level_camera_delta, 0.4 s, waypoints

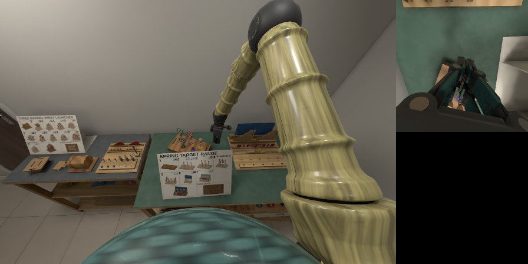R 133 718 622, 1 100 0, -26 0 -97, 2. Base. Camera 1665, 0 71 70, 100 0 0

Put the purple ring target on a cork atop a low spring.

R376495502500509500498 B500500500
